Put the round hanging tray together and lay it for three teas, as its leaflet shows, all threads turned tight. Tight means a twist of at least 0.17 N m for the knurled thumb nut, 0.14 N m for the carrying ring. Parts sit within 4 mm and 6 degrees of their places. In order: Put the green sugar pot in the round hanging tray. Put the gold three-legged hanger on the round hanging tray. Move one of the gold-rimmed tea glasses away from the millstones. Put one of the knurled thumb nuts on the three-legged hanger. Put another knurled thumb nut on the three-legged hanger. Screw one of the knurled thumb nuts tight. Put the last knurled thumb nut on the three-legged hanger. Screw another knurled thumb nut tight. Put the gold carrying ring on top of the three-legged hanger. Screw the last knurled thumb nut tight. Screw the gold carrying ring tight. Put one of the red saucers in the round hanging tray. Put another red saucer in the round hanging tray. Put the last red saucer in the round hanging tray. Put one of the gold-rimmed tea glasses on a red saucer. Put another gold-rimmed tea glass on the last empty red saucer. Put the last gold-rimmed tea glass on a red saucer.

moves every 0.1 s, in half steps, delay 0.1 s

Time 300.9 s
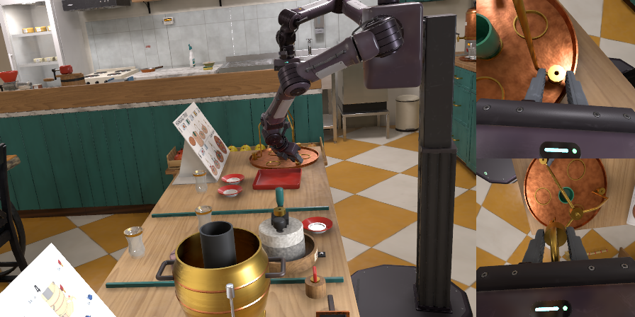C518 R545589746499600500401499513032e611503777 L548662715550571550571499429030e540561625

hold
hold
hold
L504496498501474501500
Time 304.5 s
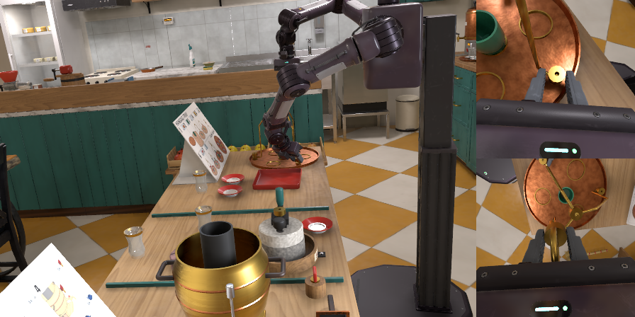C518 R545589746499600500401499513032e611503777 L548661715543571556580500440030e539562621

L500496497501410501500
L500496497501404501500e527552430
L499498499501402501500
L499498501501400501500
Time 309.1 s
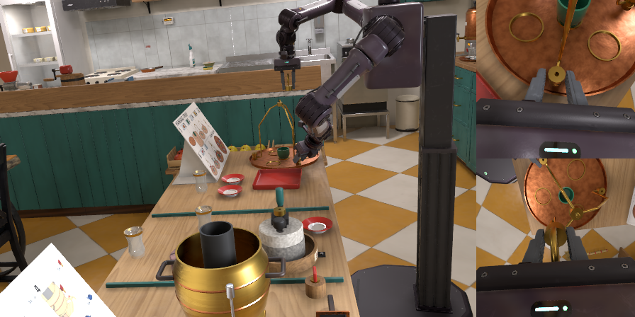C518 R545589746499600500401499513032e611503777 L547661715459571557581500559030e552585603

L501500499
hold
hold
hold
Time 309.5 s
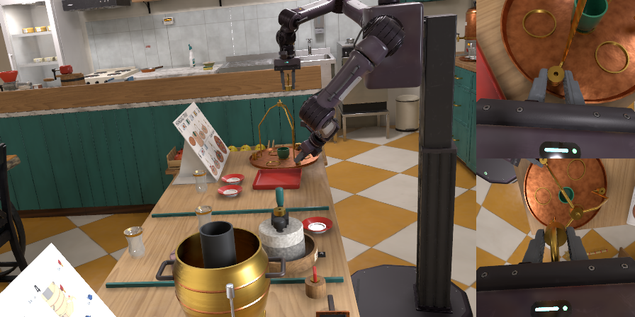C518 R545589746499600500401499513032e611503777 L547661715450571550570500571024e555587607

L500498497499504501500
L500498497499526501490
L500498500500550500500
L500498500500572500500
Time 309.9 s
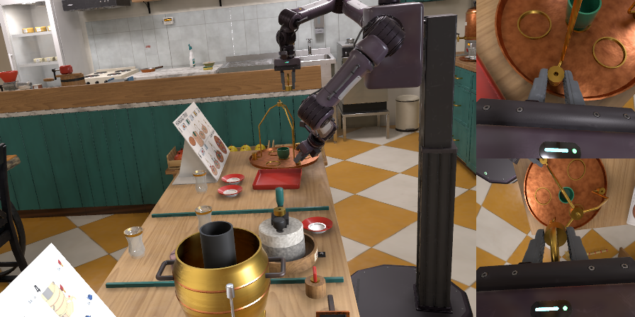C518 R545589746499600500401499513032e611503777 L547661715457571556579500561024e553586605

L501498499500590500500
L503500500500598500500
L504500498500598500500
L504500498499598501500
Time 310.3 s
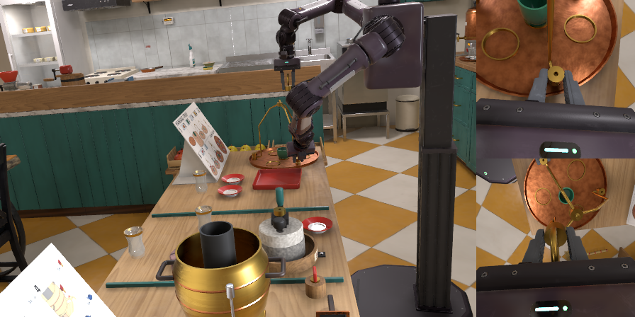C518 R545589746499600500401499513032e611503777 L547661715502571571600500497023e544574600

L504500496499596501500
L503500497499582501500
L503498497499560501510
L501498499500534503506
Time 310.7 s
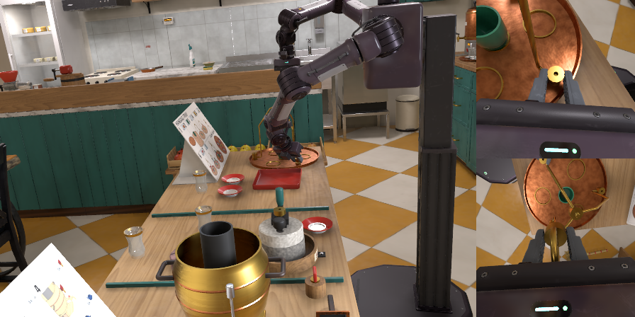C518 R545589746499600500401499513032e611503777 L548661715545571555577499437023e539563617

hold
hold
L503500497500496500500
L503500497500474500500
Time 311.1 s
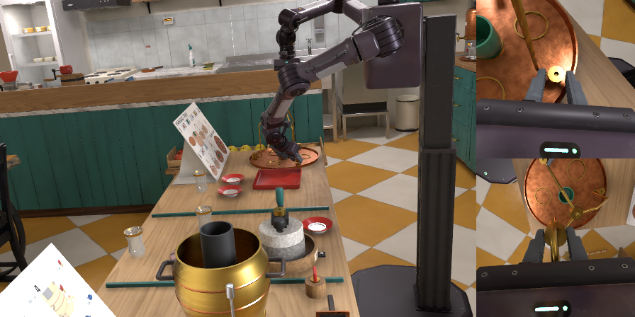C518 R545589746499600500401499513032e611503777 L548661715549571550571500430029e540561624

L504500498500450500500
L501498499500428500500
L500496497501410501500
L500496497501402501500e528552428
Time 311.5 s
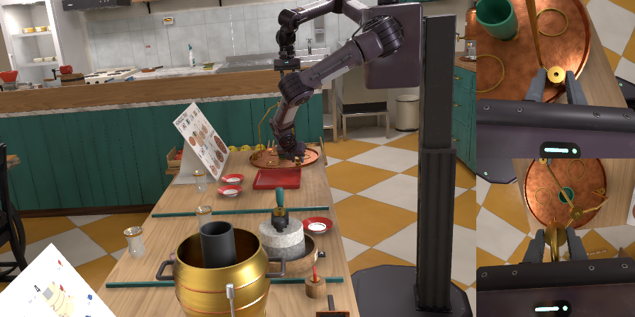C518 R545589746499600500401499513032e611503777 L548661715524571566594500466029e540566610

L499498499500402500500
L499498501501402501500
L500500500500404503500
L503500497500418500500
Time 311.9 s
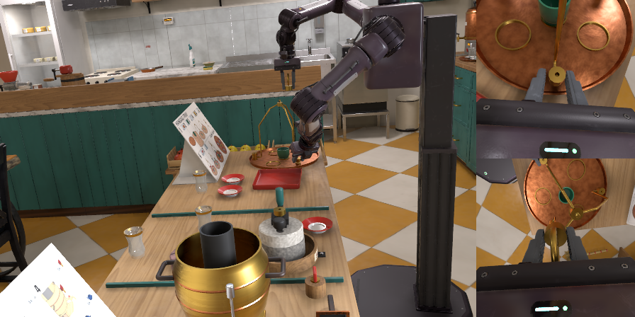C518 R545589746499600500401499513032e611503777 L547661715473571565592500539029e547579599

L503500497500436500487
L501500499500464503500
hold
hold
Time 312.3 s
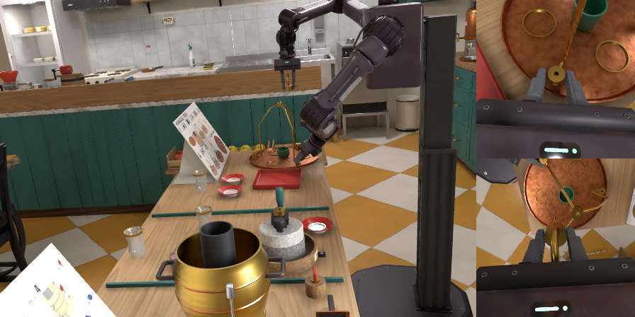C518 R545589746499600500401499513032e611503777 L547661715450571549570500571029e555587606

L501498499500500500500
hold
L501498499500504500500
L501498499500526500500
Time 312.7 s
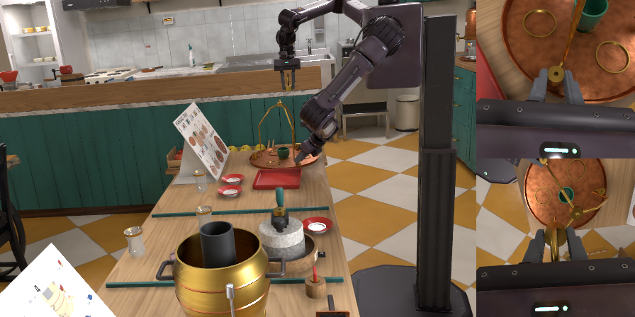C518 R545589746499600500401499513032e611503777 L547661715450571549570500571024e555587607

L501498499500550500490
L500498500500574500500
L501498499500590500500
L501498499500596500500
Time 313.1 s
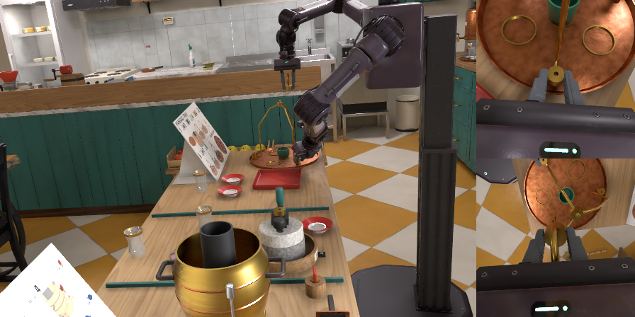C518 R545589746499600500401499513032e611503777 L547661715476571566594500534023e550582600

L503498497500598500500
L504500498500598500500
L504500498499596501500
L503500497499582501500
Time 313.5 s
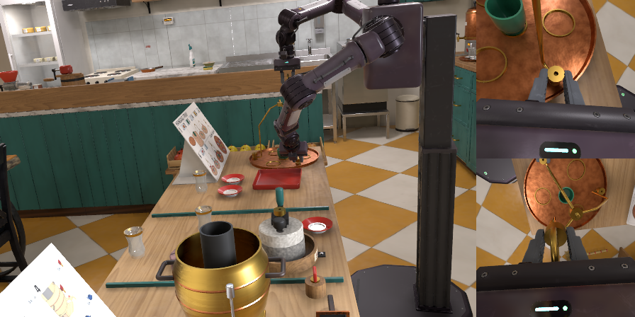C518 R545589746499600500401499513032e611503777 L548661715528570565592499461023e541569606

L501498496500562503510
L500498497500534503506
hold
hold
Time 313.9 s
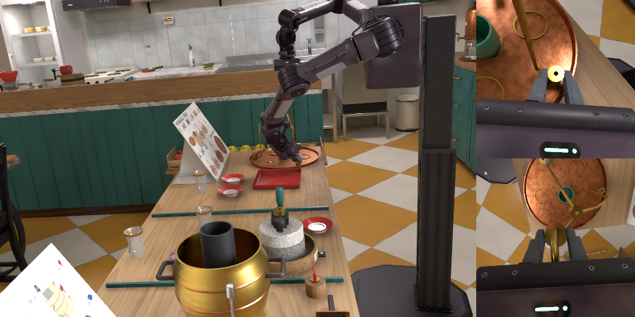C518 R545589746499600500401499513032e611503777 L548661715550571550571499429023e540562624

hold
hold
hold
hold
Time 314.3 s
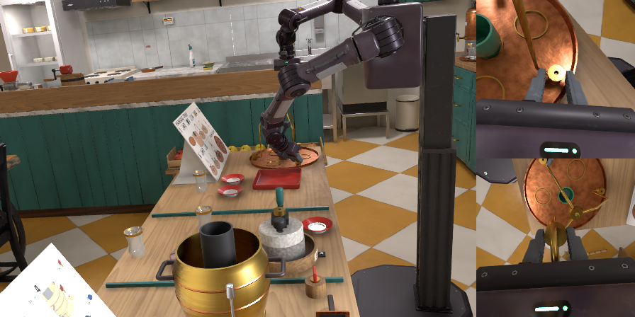C518 R545589746499600500401499513032e611503777 L548661715550571550571500430029e540562624

hold
hold
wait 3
L503498497
hold
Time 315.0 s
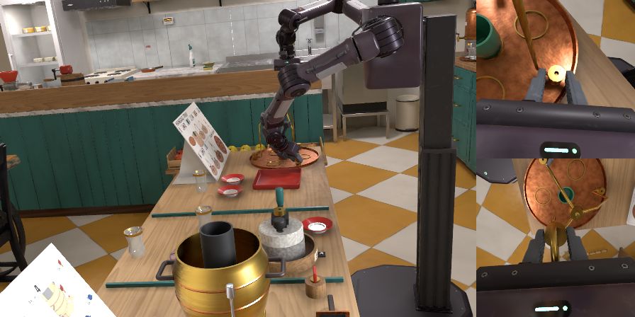C518 R545589746499600500401499513032e611503777 L548661715550571550571500430029e540562624

hold
hold
L501498499500476500500
L503498500501448499500
L503498497503424500500
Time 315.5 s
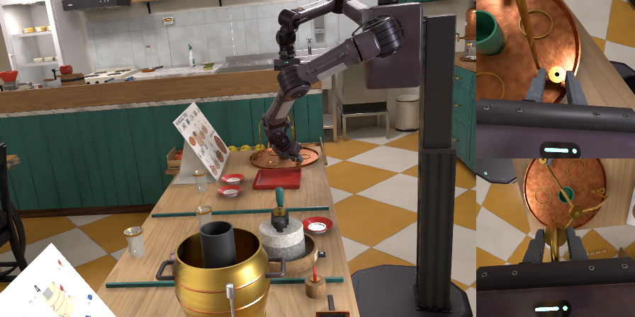C518 R545589746499600500401499513032e611503777 L548661715543571556580500439029e540563621

L500496497501410501500e518546407
L499496499500404500500
L499498501500402500500
L500500500501400501500
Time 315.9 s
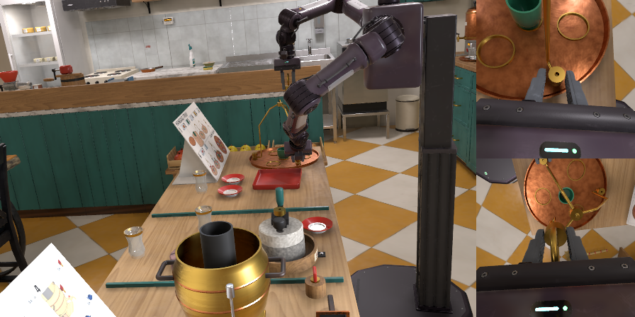C518 R545589746499600500401499513032e611503777 L547661715498571571600500503029e543572601

L501500499501404501500
L503498497500418500500
L500498497500436500487
L501500499501464501500
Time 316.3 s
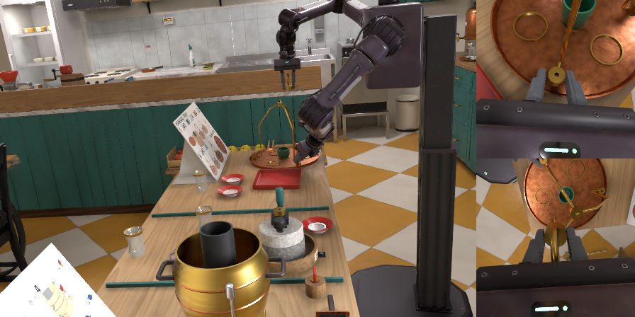C518 R545589746499600500401499513032e611503777 L547661715456571555577499564029e553586602

hold
hold
hold
hold
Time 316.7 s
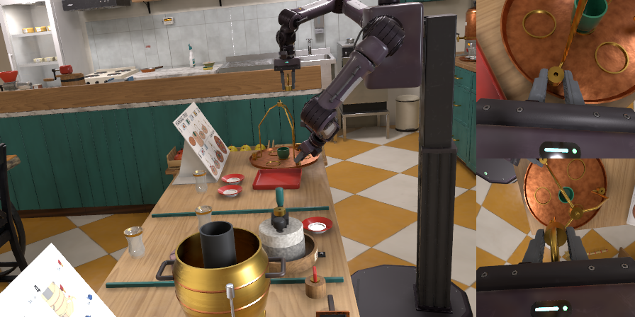C518 R545589746499600500401499513032e611503777 L547661715450571550570499571023e556588606

L501498499499504501500
L500498500499524501490
L500498500500550500500
L500498500501574501500
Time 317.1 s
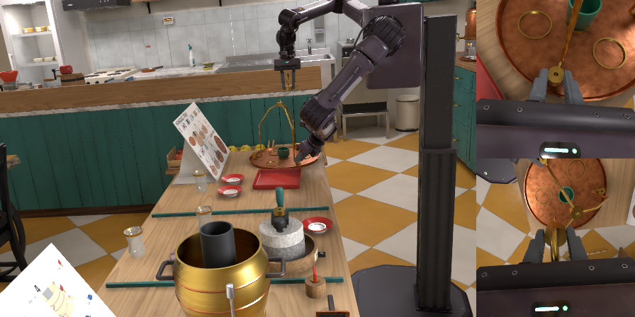C518 R545589746499600500401499513032e611503777 L547661715457571556579500561023e555587604

L501498499501590501500
L501498499500598500500
L503498497499598501500
L504500498499598501500
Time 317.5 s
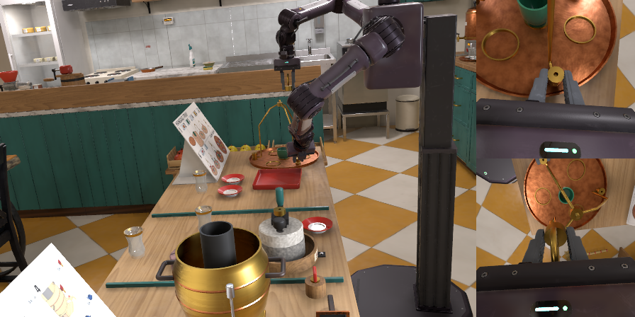C518 R545589746499600500401499513032e611503777 L548661715502570571600499497023e545575599

L504500498499596501500
L503500497499580501500
L500498497500560503510
L500498497500534503506
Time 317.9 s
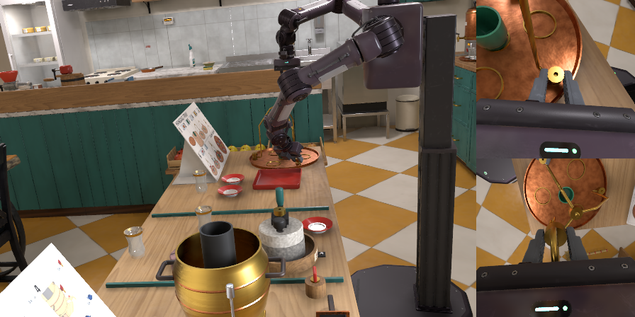C518 R545589746499600500401499513032e611503777 L548661715545570555578499437023e540564616

hold
hold
hold
hold
